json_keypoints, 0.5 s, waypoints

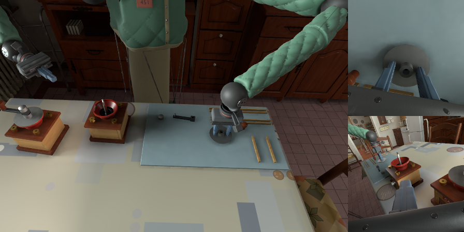R 332 -452 185, 72 65 -22, 67 -74 0, 0. L 632 168 31, 0 0 -100, -28 -96 0, 42. Base. Camera 1078 -175 716, -63 19 -75, 26 97 3
{"right": {"points": [245.4, -530.6, 211.8, 325.3, -444.6, 184.9, 338.7, -459.4, 184.9]}, "left": {"points": [632.3, 167.3, 150.9, 623.7, 137.7, 30.8, 640.9, 197.5, 31.0]}, "base": [0.0, 0.0, 0.000]}

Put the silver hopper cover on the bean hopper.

{"right": {"points": [245.3, -530.8, 211.7, 325.1, -444.7, 184.9, 338.7, -459.6, 184.9]}, "left": {"points": [631.3, 164.9, 160.6, 627.1, 149.3, 40.6, 636.3, 181.1, 40.7]}}
